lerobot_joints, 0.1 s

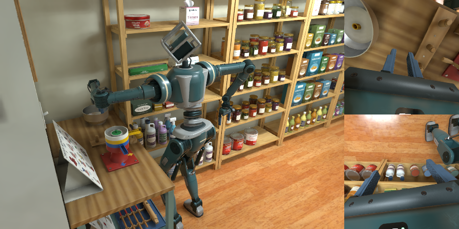R joints 73 129 -147 124 43 -29 17, -4 -449 756, -1 0 -100, 0 100 0, 110. L joints 79 69 -81 93 92 -83 106, 467 377 959, 4 -14 -99, -99 14 -6, 26. Torso joints 420. Base. Camera -1057 1156 1751, 64 -62 -45, -69 -72 0
{"right_j1.pos": 72.7, "right_j2.pos": 128.7, "right_j3.pos": -147.1, "right_j4.pos": 123.6, "right_j5.pos": 42.6, "right_j6.pos": -29.1, "right_j7.pos": 17.4, "right_grip.pos": 100, "left_j1.pos": 79.1, "left_j2.pos": 68.9, "left_j3.pos": -81.3, "left_j4.pos": 93.4, "left_j5.pos": 92.5, "left_j6.pos": -83.5, "left_j7.pos": 105.6, "left_grip.pos": 24, "t1.pos": 419.7, "forward.pos": 0.0, "left.pos": 0.0, "turn_left.pos": 0.0}

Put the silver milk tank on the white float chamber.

{"right_j1.pos": 72.6, "right_j2.pos": 128.8, "right_j3.pos": -147.1, "right_j4.pos": 123.6, "right_j5.pos": 42.6, "right_j6.pos": -29.0, "right_j7.pos": 17.4, "right_grip.pos": 100, "left_j1.pos": 81.6, "left_j2.pos": 59.4, "left_j3.pos": -85.1, "left_j4.pos": 84.3, "left_j5.pos": 87.7, "left_j6.pos": -82.2, "left_j7.pos": 102.7, "left_grip.pos": 24, "t1.pos": 419.5, "forward.pos": -0.1, "left.pos": 0.0, "turn_left.pos": 0.0}
